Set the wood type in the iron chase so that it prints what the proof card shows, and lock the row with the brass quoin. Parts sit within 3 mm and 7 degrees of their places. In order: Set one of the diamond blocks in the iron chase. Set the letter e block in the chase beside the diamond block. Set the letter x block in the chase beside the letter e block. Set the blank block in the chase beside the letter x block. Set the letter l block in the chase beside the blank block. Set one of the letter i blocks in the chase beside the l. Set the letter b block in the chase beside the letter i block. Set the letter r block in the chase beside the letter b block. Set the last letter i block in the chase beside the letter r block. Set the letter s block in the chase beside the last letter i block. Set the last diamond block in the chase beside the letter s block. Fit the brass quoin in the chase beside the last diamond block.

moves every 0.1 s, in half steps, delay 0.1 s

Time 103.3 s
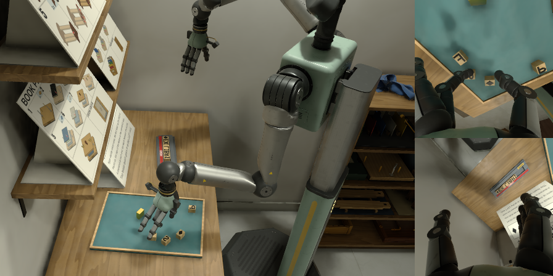C538 R505697630501600500446500416126t500425645i523574647m500574647r477574647e576608653 L485784486500600501564500577039t500529645i523398629m500473646r477398629e570745504

L506500462
L503498486
L503498499
hold
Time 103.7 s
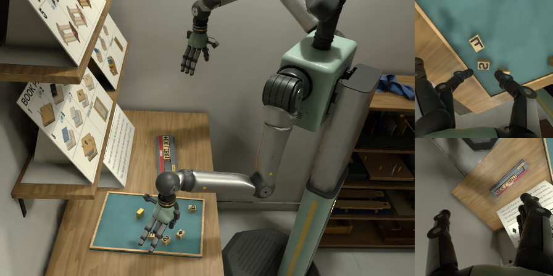C538 R505697630501600500446500416126t500425645i523574647m500574647r477574647e576608653 L485784477500600500559500581039t500529645i523398629m500473646r477398629e569745502

hold
hold
L503512499500498500500
L505526498
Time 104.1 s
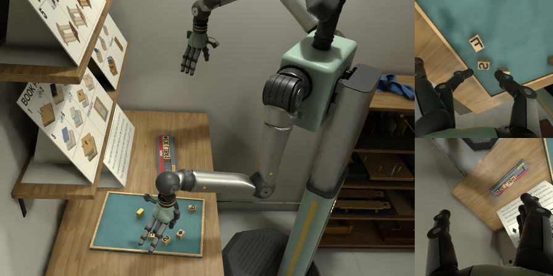C538 R505697630501600500446500416126t500425645i523574647m500574647r477574647e576608653 L485784477500600500559500581039t500529645i523398629m500473646r477398629e569745502

L504530500
L502528501t500499500m500501500
L502526501t500496500m500505500
L502522501
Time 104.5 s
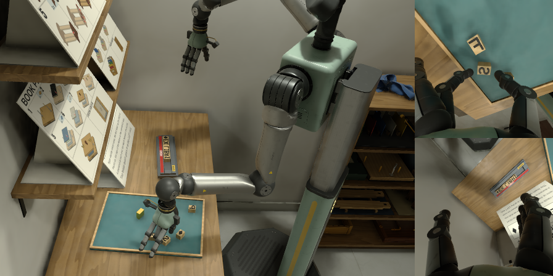C538 R505697630501600500446500416126t500425645i523574647m500574647r477574647e576608653 L486791477500600500559500581039t500529645i523398629m500473646r477398629e569745505

L502514501t500496500
L504506501t500496500m500505500
Lt500496500
Lt500496500
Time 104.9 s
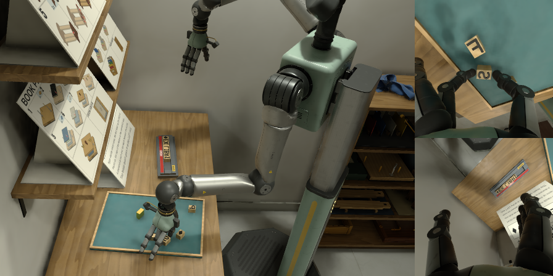C538 R505697630501600500446500416126t500425645i523574647m500574647r477574647e576608653 L486794477500600500559500581028t500525645i523398629m500479646r477398629e569745507

Lt500499500
Lt500495499i500502502m500509497r500502502
L502494501t500491497i500505504m500516494r500505504
L502476501t500489496i500506505m500518493r500506505
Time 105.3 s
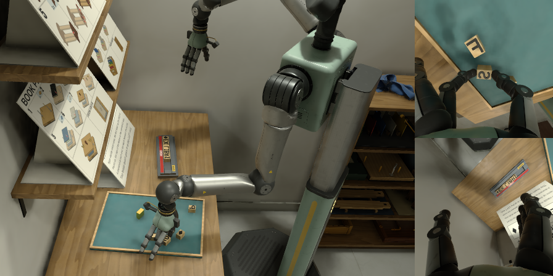C538 R505697630501600500446500416126t500425645i523574647m500574647r477574647e576608653 L486794477500600500559500581024t500523645i523399630m500481646r477398630e569745507

L503456503t500488496i500506505r500506505
L501446520500504500500i500506505m500516494r500506505
L499448542500510500500i500507505r500507505
L497466571500516500500i500507504r500507505
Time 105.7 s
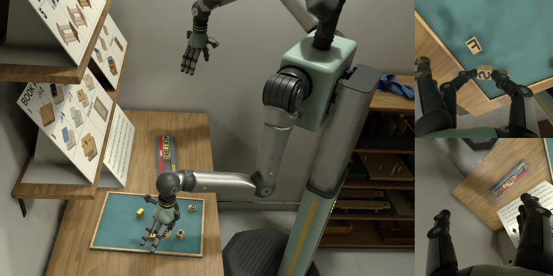C538 R505697630501600500446501416126t500425645i523574647m500574647r477574647e576608653 L486785480500600500560500580023t500522644i523405636m500482646r477405635e570745503

L495488594502522501500i500507504r500507504
L493496606502524501500i500507504r500507504
L492498608500524500500i500507504r500507504
L493498606500524500500i500507504r500507504
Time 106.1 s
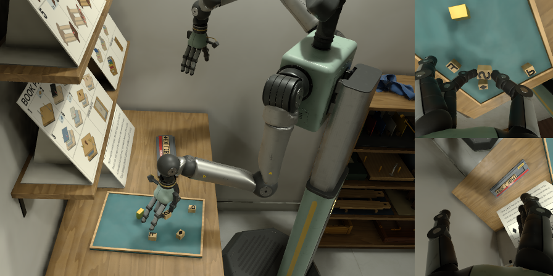C538 R505697630501600500446500416126t500425645i523574647m500574647r477574647e576608653 L484783500500600500572500569023t500522644i523414641m500482646r477414641e571745504

L493498606502526501500i500507503r500507504
L493498606502524501500
L493498606502524501500
L495498605502524501500
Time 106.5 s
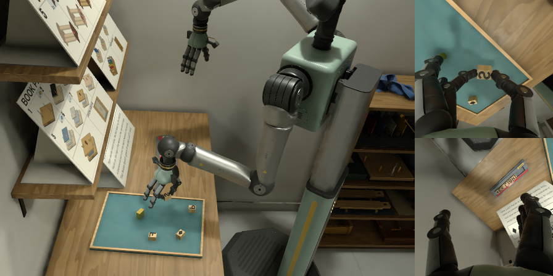C538 R505697630501600500446501416126t500425645i523574647m500574647r477574647e576608653 L483783523500600499584500554023t500522644i523422644m500482646r477421645e569745506

L495496607502526501500
L493498606502526501500
L493500606502524501500
L493500606502524501500
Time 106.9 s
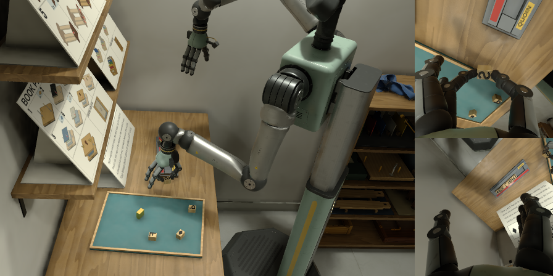C538 R505697630501600500446501416126t500425645i523574647m500574647r477574647e576608653 L481783546500600500593500537023t500522644i523422644m500482646r477421645e563745511

L493500606502524501500
L495502607500524500500
L495502600500524500500
L495502581502520501500
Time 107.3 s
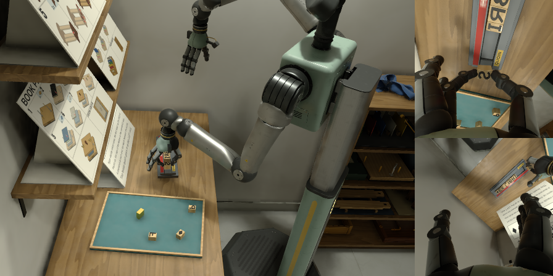C538 R505697630501600500446500416126t500425645i523574647m500574647r477574647e576608653 L479784569500600499598500520023t500522644i523422644m500482646r477421645e555744520

L498500557502514501500
L502498530
hold
hold
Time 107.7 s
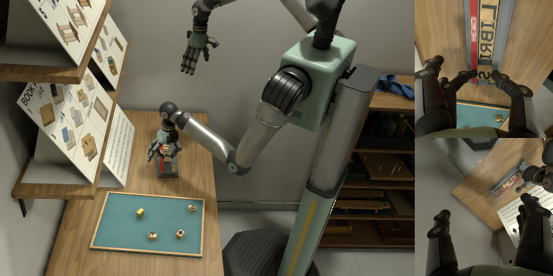C538 R505697630501600500446500416126t500425645i523574647m500574647r477574647e576608653 L479784580500600500599500511023t500522644i523422644m500482646r477421645e550743528

hold
L501512503
L502524505
L502524505
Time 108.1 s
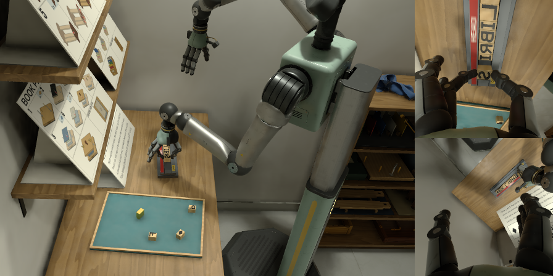C538 R505697630501600500446500416126t500425645i523574647m500574647r477574647e576608653 L479786580500600500599500511023t500522644i523422644m500482646r477421645e551743528

L503520503
L502516501
L503512499
L501506503
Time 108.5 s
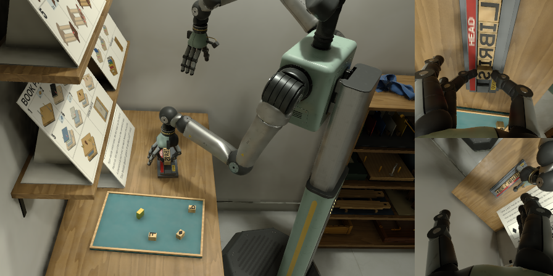C538 R505697630501600500446500416126t500425645i523574647m500574647r477574647e576608653 L479791581500600500599500511023t500522644i523422644m500482646r477421645e552743529

L502502507t500492497i500500501m500512496
L502498507t500497499i500500501m500504499
L500498504t500501500i500501500m500499500
Li500501500
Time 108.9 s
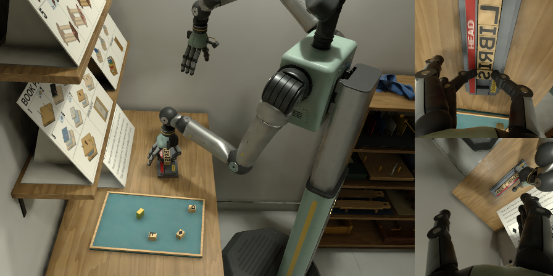C538 R505697630501600500446500416126t500425645i523574647m500574647r477574647e576608653 L479792582500600500599500511024t500522644i523421645m500481646r477421645e552743529

Lt500501500
Lt500501500m500499500
Lt500503500i500496498m500496500r500497499
Lt500504500m500495500
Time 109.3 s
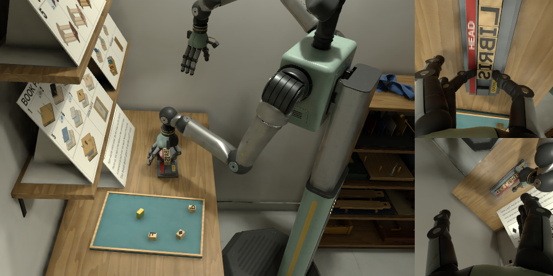C538 R505697630501600500446500416126t500425645i523574647m500574647r477574647e576608653 L478792582500600500599500511027t500524644i523423645m500479646r477421645e551743529

Li500495498m500496500r500496498
L503496499t500502500i500489494r500490494
L504480500i500484491r500489493
L503458497i500484490m500499500r500488492
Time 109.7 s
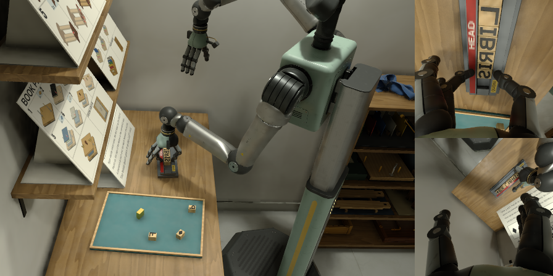C538 R505697630501600500446500416126t500425645i523574647m500574647r477574647e576608653 L479791582500600500599500511035t500527644i523414641m500475646r477414642e551743529

L509456469500492500500i500488491r500489492
L517468432500482500500t500501500i500493494m500499500r500489492
L523484404500476500500m500499500
L524492396501474498500m500499500r500495496
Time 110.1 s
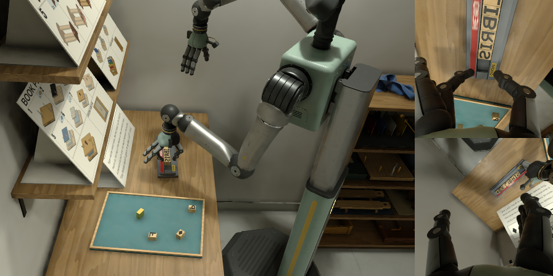C538 R505697630501600500446500416126t500425645i523574647m500574647r477574647e576608653 L480783572499600500598501520036t500528644i523400631m500474646r477401632e553744524

L525496392501472498500
L526498395498472499500t500501500i500499499m500499500
L526498395498472499500
L524498394498472499500m500499500
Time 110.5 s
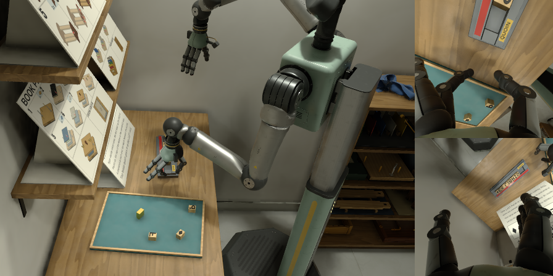C538 R505697630501600500446500416126t500425645i523574647m500574647r477574647e576608653 L485783549500600501592500540037t500528645i523398630m500473646r477397629e563745512

L524498394498474499500
L527500393498474499500
L526500395498472499500
L526500395498472499500e534496476
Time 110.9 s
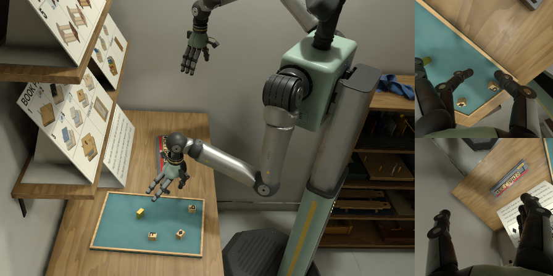C538 R505697630501600500446500416126t500425645i523574647m500574647r477574647e576608653 L490783526500600501582499558038t500529645i523398629m500473646r477398629e573745505

L524500394499474502500e530496483
L524502394497474501500e525496490
L526502396498472499500e519498494
L526504396498472499500
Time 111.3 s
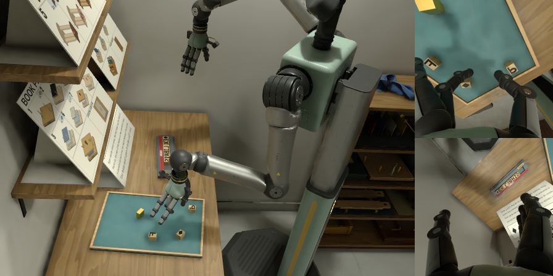C538 R505697630501600500446500416126t500425645i523574647m500574647r477574647e576608653 L495783502500600501568500573038t500529645i523398629m500473646r477398629e581745502

L523502410498478499500
L516500433498484499500
L510500461498490499500
hold
